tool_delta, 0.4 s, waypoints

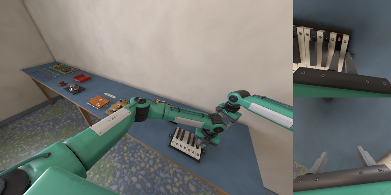R 487 525 414, 0 100 1, -41 -1 91, 80. L 326 591 296, 0 100 -1, 86 0 -52, 16. Base. Camera 623, 0 61 79, 100 0 0

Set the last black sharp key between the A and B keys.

R500499500500500499500 L500500460500501500500 B500500500
